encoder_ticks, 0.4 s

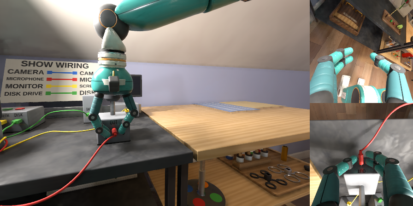R joints 134 50 -102 100 101 -68 -15, 524 -56 828, 10 1 -100, 0 100 1, 19, tips 0 -19 145, 12 18 147, -12 18 147. L joints -24 27 -16 127 -6 -25 147, 237 236 547, 68 -18 -72, 23 -87 44, 40, tips 0 29 145, 12 -28 146, -12 -28 146. Torso joints 351. Base. Camera 177 -32 934, 93 -35 -12, -35 -94 0
3571,2617,890,3188,3199,1271,1875,19,0,-19,145,12,18,147,-12,18,147,1774,2357,1870,3497,1982,1766,3718,40,0,29,145,12,-28,146,-12,-28,146,351,0,0,2048

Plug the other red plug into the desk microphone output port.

3587,2627,867,3244,3134,1306,1940,20,0,-19,145,12,18,147,-12,18,147,1775,2357,1869,3494,1982,1767,3718,40,0,29,145,12,-27,146,-12,-28,147,352,0,0,2048
